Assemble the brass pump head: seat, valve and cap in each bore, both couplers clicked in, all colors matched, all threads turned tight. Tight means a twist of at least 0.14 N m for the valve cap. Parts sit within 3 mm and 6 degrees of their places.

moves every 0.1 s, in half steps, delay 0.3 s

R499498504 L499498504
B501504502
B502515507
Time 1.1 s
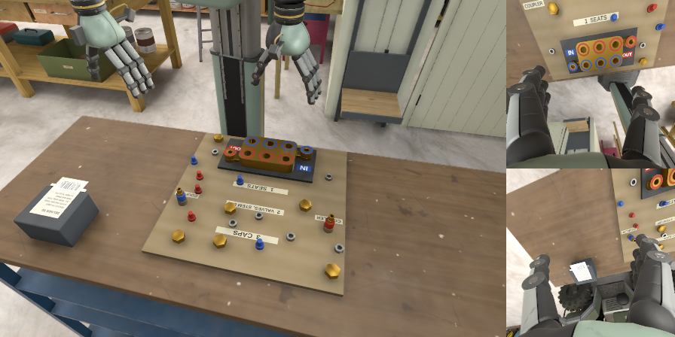C545 R418582405500600500590500456126t500425645i523574647m500574647r477574647e385493472 L515589408499600501410499544126t500576645i523426647m500426647r477426647e571492448

B504529514
B506539518
B507544521
B507542520
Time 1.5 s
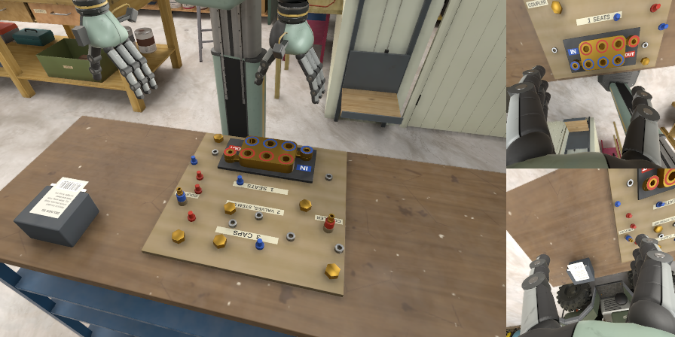C545 R424582402501600500591499458126t500425645i523574647m500574647r477574647e392493466 L521589406500600501409500542126t500576645i523426647m500426647r477426647e578492447

B505533516
B503521510
hold
hold
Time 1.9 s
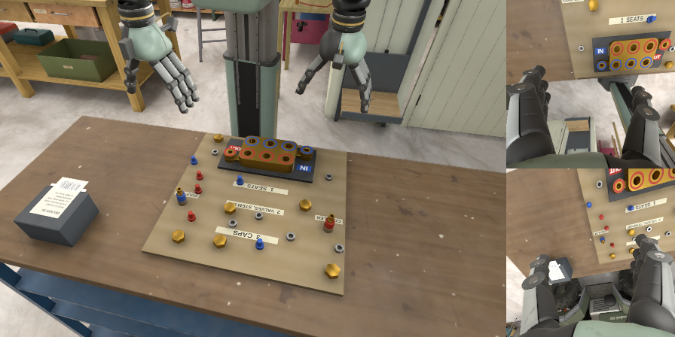C545 R451582387499600500593501464126t500425645i523574647m500574647r477574647e411493452 L547591398499600502407498536126t500576645i523426647m500426647r477426647e598492444

B500499500
B501502501
B501505502
B501506503
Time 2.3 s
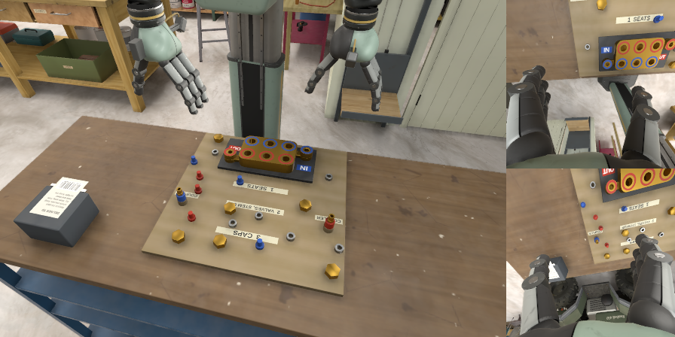C545 R449581388501600500593499464126t500425645i523574647m500574647r477574647e412492451 L546589399500600501407500536126t500576645i523426647m500426647r477426647e600492444

B501507503
B501507503
B501507503
B501507504
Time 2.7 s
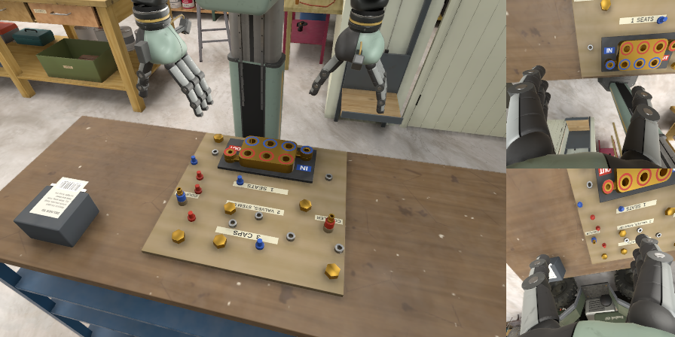C545 R455582386500600500594500465126t500425645i523574647m500574647r477574647e416493449 L551590397499600501406499535126t500576645i523426647m500426647r477426647e603492443

B501508504
B502509504
B502510505
B502511505
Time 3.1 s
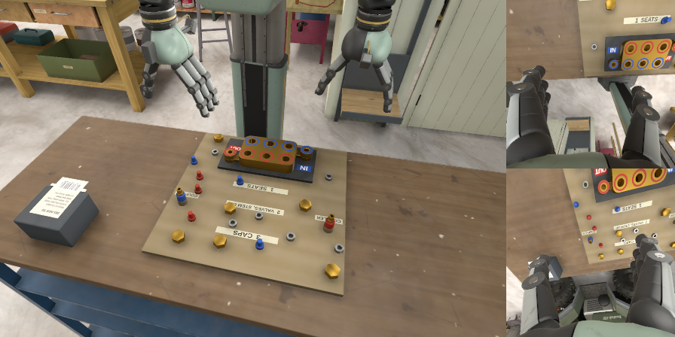C545 R458582384500600500594500466126t500425645i523574647m500574647r477574647e419493447 L554589397500600501406499534126t500576645i523426647m500426647r477426647e606492443

B502511505
B502510505
B501510505
B501510505
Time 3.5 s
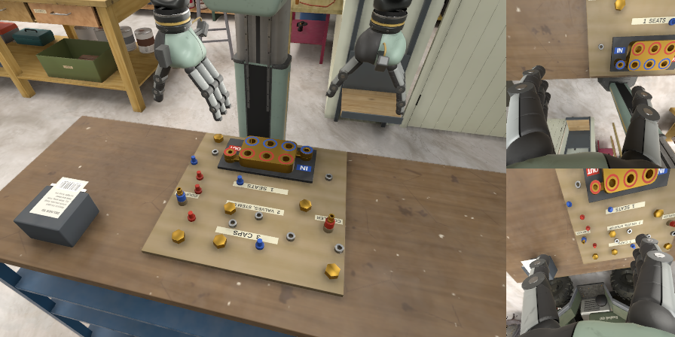C545 R465582381500600500594500467126t500425645i523574647m500574647r477574647e424493443 L560590395499600501406499533126t500576645i523426647m500426647r477426647e612492442

B502510505
B502510505
B502511505
B501510504
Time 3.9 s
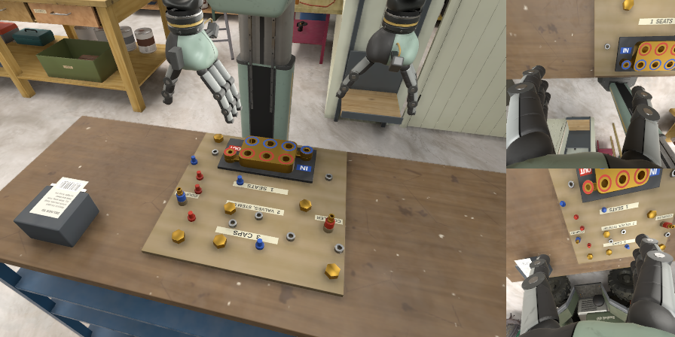C545 R471582379500600500595500469126t500425645i523574647m500574647r477574647e429493440 L566589395499600501405499532126t500576645i523426647m500426647r477426647e617492442

B501509504
B501508504
B502507504
B501507503
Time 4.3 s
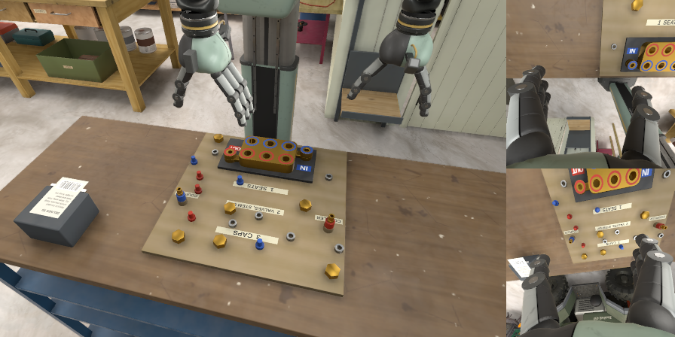C545 R477582376500600500595500470126t500425645i523574647m500574647r477574647e434493438 L572590393499600501405499530126t500576645i523426647m500426647r477426647e622492442

B501506503
B501505502
B501504502
B500503502
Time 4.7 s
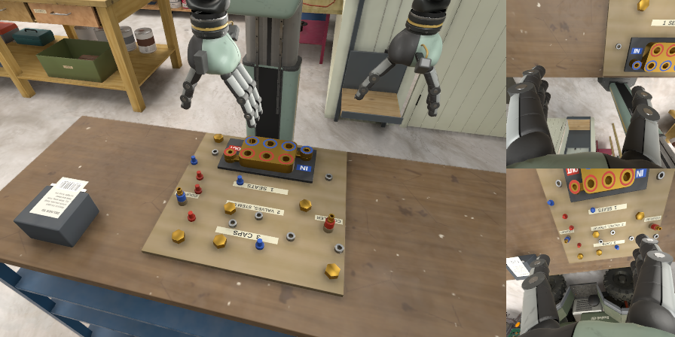C545 R480582375500600500596500471126t500425645i523574647m500574647r477574647e438493435 L575589393499600501404499529126t500576645i523426647m500426647r477426647e625492442

B500502501
hold
hold
hold
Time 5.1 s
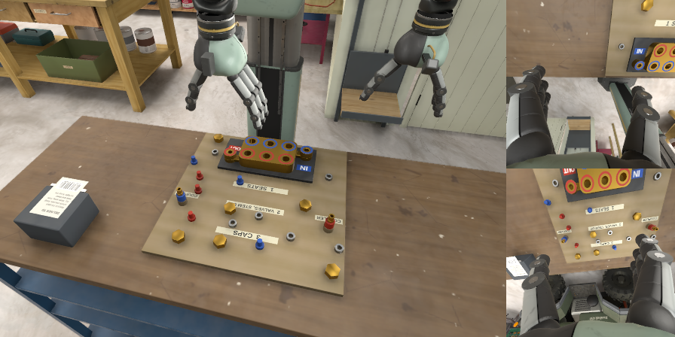C545 R483582374500600500596500471126t500425645i523574647m500574647r477574647e439493434 L578590392499600501404499529126t500576645i523426647m500426647r477426647e627492442

B500501501
hold
B501502501
hold
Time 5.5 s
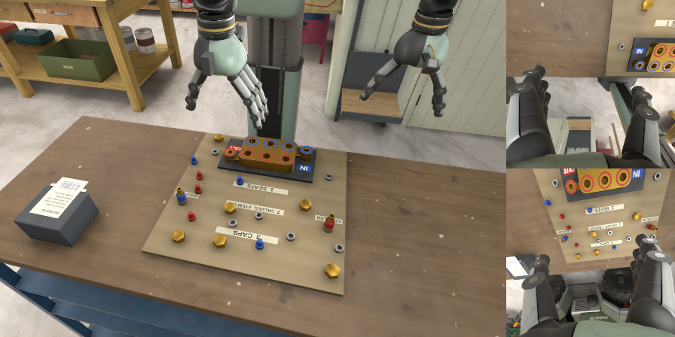C545 R483582374500600500596500471126t500425645i523574647m500574647r477574647e440493434 L577589392499600501404499529126t500576645i523426647m500426647r477426647e627492442

B500502501
B500503501
B501503501
B501503501
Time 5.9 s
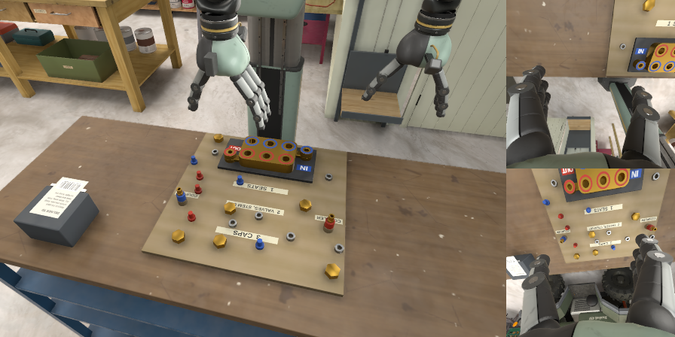C545 R484582373500600500596500472126t500425645i523574647m500574647r477574647e441493434 L579590392499600501404499528126t500576645i523426647m500426647r477426647e628492442

B500503502
B500504502
B501504502
B501504502
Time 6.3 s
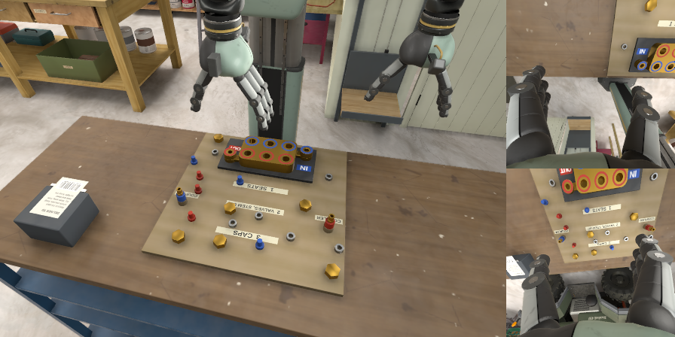C545 R486582373500600500596500472126t500425645i523574647m500574647r477574647e442493433 L580590392499600501404499528126t500576645i523426647m500426647r477426647e629492441

B501504502
B501505502
B501505502
B501505502
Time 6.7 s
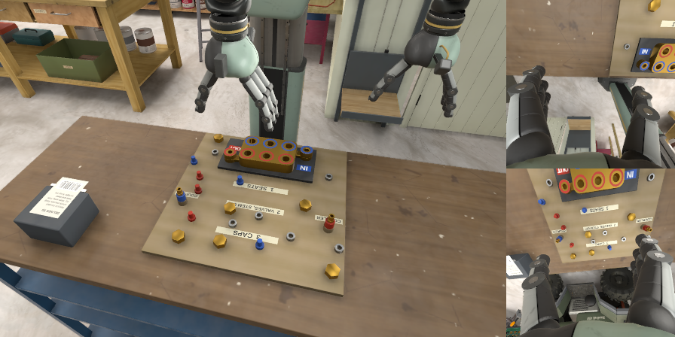C545 R488582372500600500596500473126t500425645i523574647m500574647r477574647e444493432 L583590391499600501404499527126t500576645i523426647m500426647r477426647e631492441

B501505503
B500505503
B500505502
B501505502
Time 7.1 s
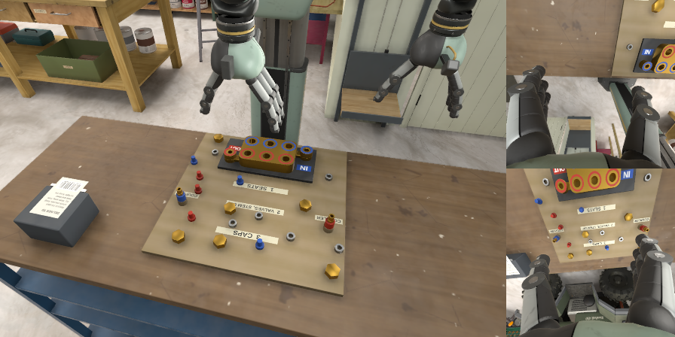C545 R491582371500600500596500473126t500425645i523574647m500574647r477574647e447493430 L586589391499600501404499527126t500576645i523426647m500426647r477426647e634492441

B501506503
B501506503
B501505502
B501505502
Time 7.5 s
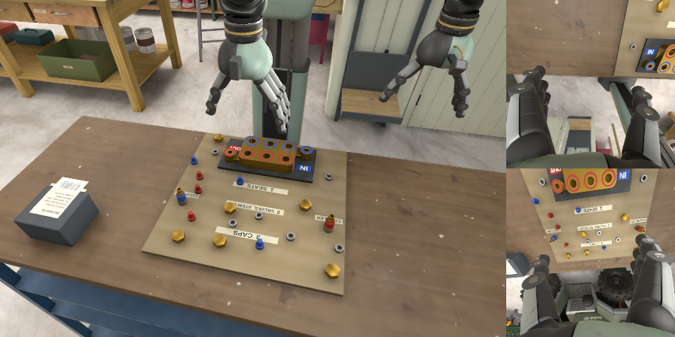C545 R494582370500600500597500474126t500425645i523574647m500574647r477574647e450493429 L589589391499600501403499526126t500576645i523426647m500426647r477426647e636492441

B501505503
B501505503
B501505503
B501505502
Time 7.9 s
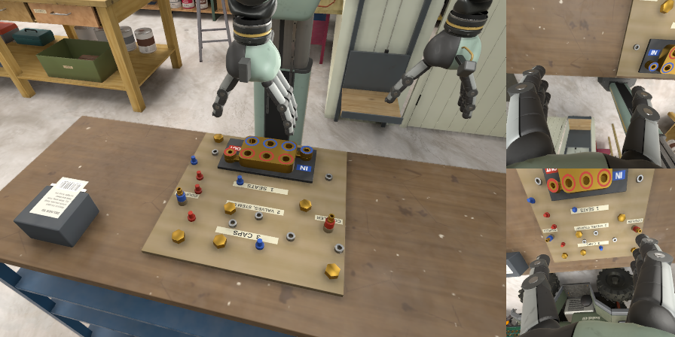C545 R498582369500600500597500475126t500425645i523574647m500574647r477574647e452493427 L592590390499600501403499525126t500576645i523426647m500426647r477426647e639492441

B501505502
B501505502
B501505502
B500504502
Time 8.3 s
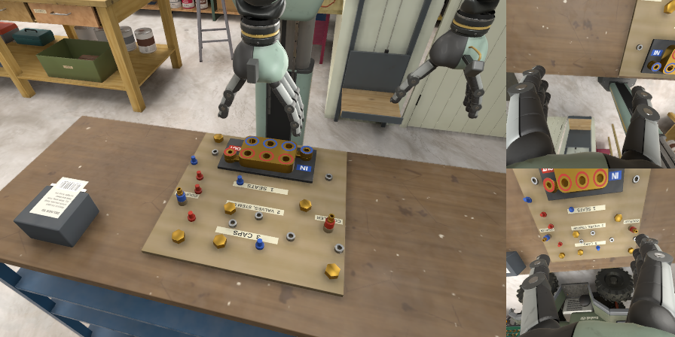C545 R501582367500600500597500475126t500425645i523574647m500574647r477574647e455493426 L595589390499600501403499525126t500576645i523426647m500426647r477426647e642492441

B500504502
B501504502
B501503502
B500503502
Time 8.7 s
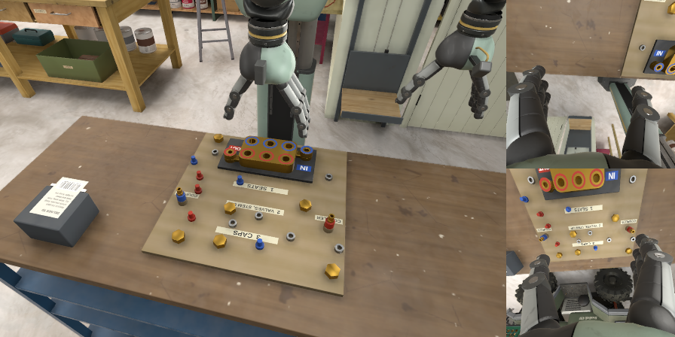C545 R503582367500600500597500476126t500425645i523574647m500574647r477574647e457493425 L597590390499600501403499524126t500576645i523426647m500426647r477426647e644492441

B500503501
B501503501
hold
B500502501
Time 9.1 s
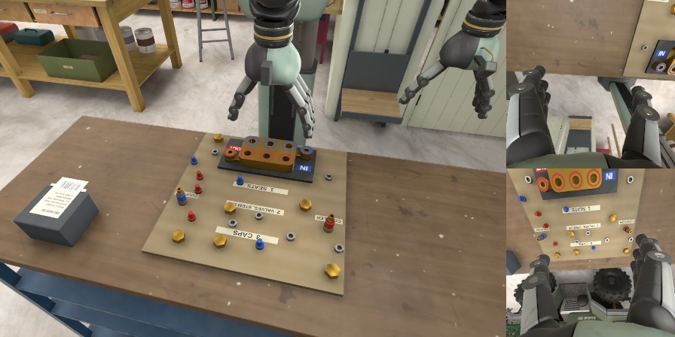C545 R505582366500600500597500477126t500425645i523574647m500574647r477574647e459493424 L599590389499600501403499523126t500576645i523426647m500426647r477426647e645492441

hold
hold
B500501500
hold
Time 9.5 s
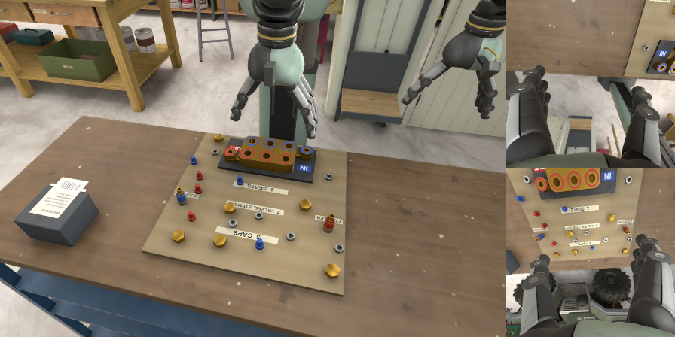C545 R506582366500600500597500477126t500425645i523574647m500574647r477574647e460493423 L600590389499600501403499523126t500576645i523426647m500426647r477426647e646492441

B501501501
B501502501
B500502501
hold
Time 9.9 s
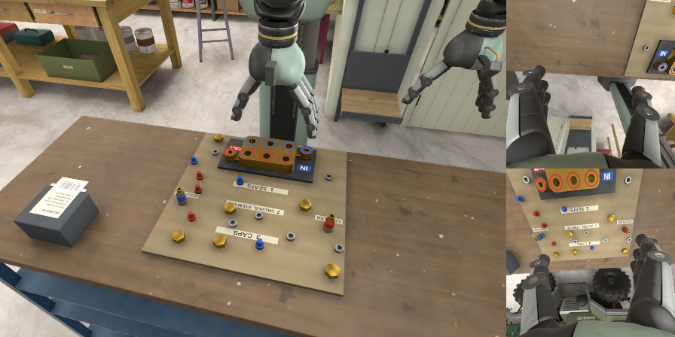C545 R507582366500600500597500477126t500425645i523574647m500574647r477574647e460493423 L600589389499600501403499523126t500576645i523426647m500426647r477426647e647492441

hold
hold
hold
hold
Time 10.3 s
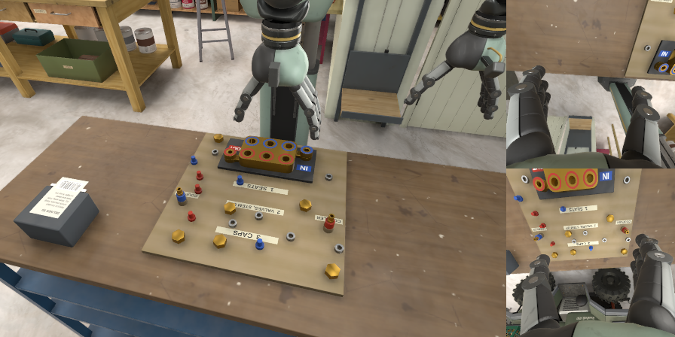C545 R508582365500600500597500477126t500425645i523574647m500574647r477574647e461493423 L601590389499600501403499523126t500576645i523426647m500426647r477426647e647492441

hold
hold
hold
hold
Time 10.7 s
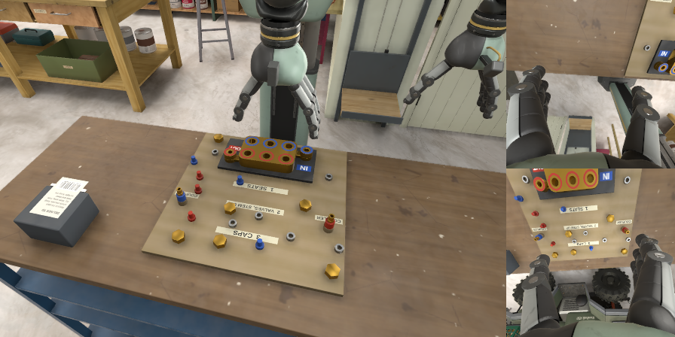C545 R507582365500600500597500477126t500425645i523574647m500574647r477574647e461493423 L601589389499600501403499523126t500576645i523426647m500426647r477426647e647492441

hold
R498502504 L498500504
R498512504e505516498 L498510504e497512497
R498526504e507532499 L499526502e497528497
R498540504e505544498 L499542502e498542495
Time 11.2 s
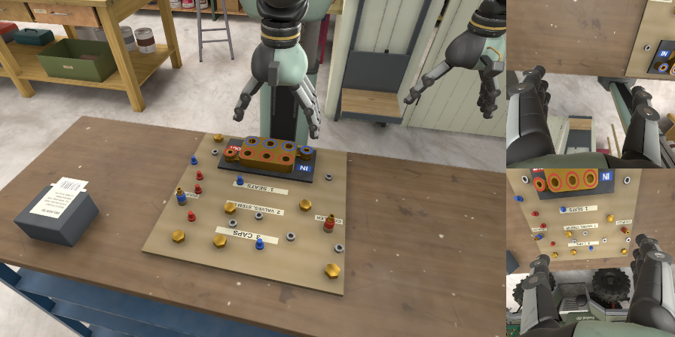C545 R508582365500600500597500477126t500425645i523574647m500574647r477574647e461493423 L601590389499600501403499523126t500576645i523426647m500426647r477426647e647492441

R499550502e504550495 L499550502e499546493
R498550504e504550495 L498548504e499542493
R497540503e505542498 L498538504e497538497
R497534503e504540500 L498534504e497538497
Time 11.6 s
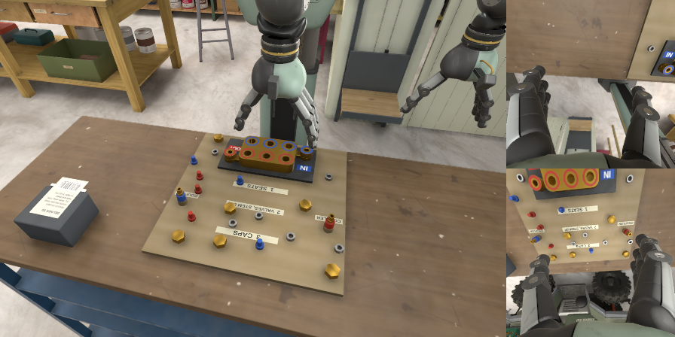C545 R508591365500600500597500477126t500425645i523574647m500574647r477574647e461501423 L601599389499600501403499523126t500576645i523426647m500426647r477426647e647500441

R498534504e506542501 L498534504e497538497
R498536504e507544499 L498536504e497540497
R498532504e506540501 L499532502e498538499
R498520504e508528501 L499518502e497528501
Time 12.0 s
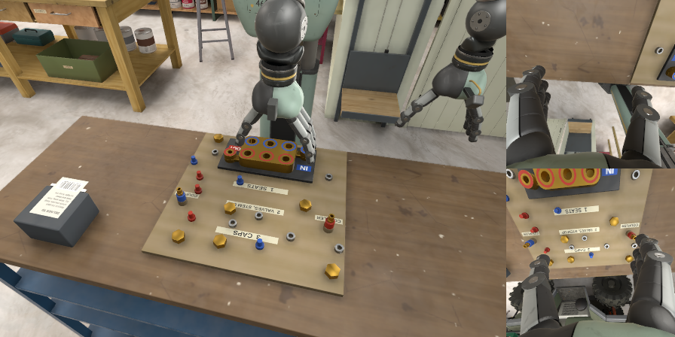C545 R508600365500600500597500477126t500425645i523574647m500574647r477574647e461510423 L601607389499600501403499523126t500576645i523426647m500426647r477426647e647509441

R498504504
hold
hold
hold
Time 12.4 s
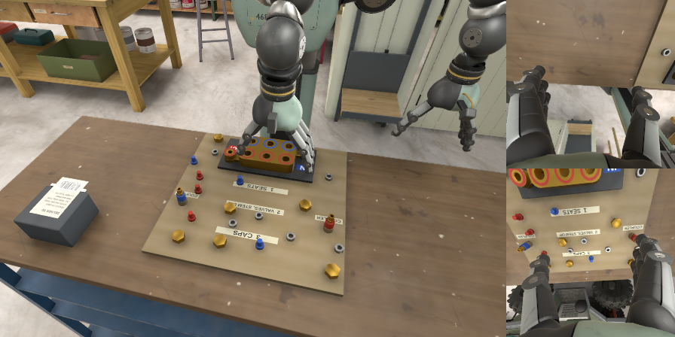C545 R508604365500600500597500477126t500425645i523574647m500574647r477574647e461515423 L601612389499600501403499523126t500576645i523426647m500426647r477426647e647515442

hold
E491500
E468502
E435504
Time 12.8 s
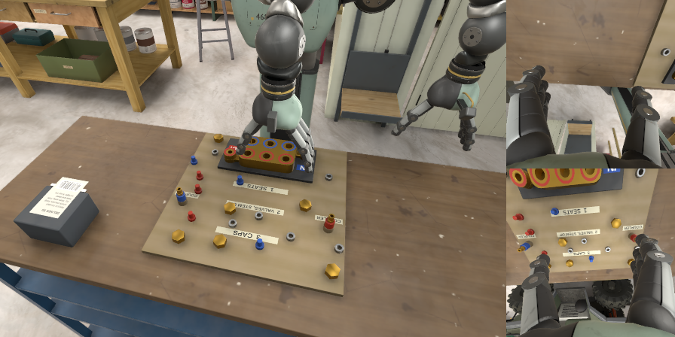C545 R508604365500600500597500477126t500425645i523574647m500574647r477574647e461515423 L601612389499600501403499523126t500576645i523426647m500426647r477426647e647515441

E405506
L497498503 E391506
E397506
E422504
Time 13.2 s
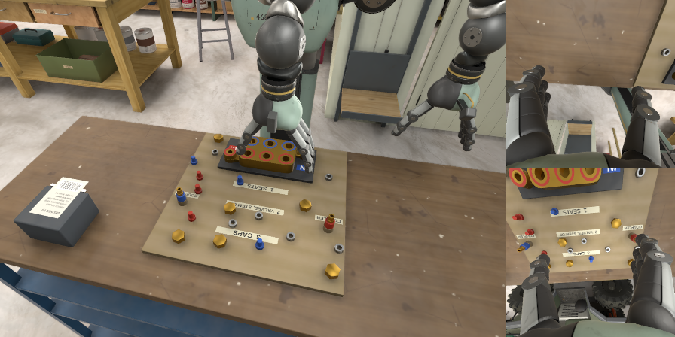C545 R508604365500600500597500477126t500425645i523574647m500574647r477574647e461515423 L601612389499600501403499523126t500576645i523426647m500426647r477426647e647515441

hold
hold
hold
hold
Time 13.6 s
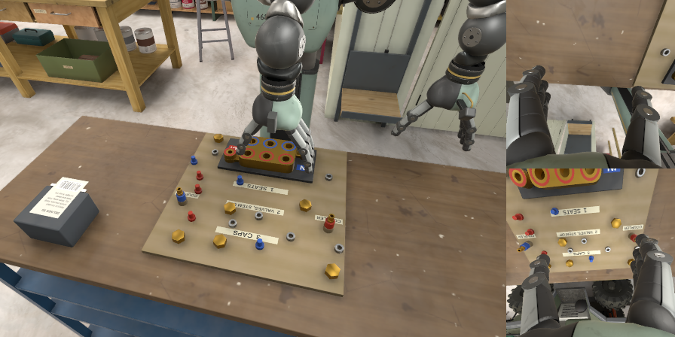C545 R508604365500600500597500477126t500425645i523574647m500574647r477574647e461515423 L601612389499600501403499523126t500576645i523426647m500426647r477426647e647514441

hold
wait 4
L503498504500498500500
L505498505500494500500
L505498505498492502500
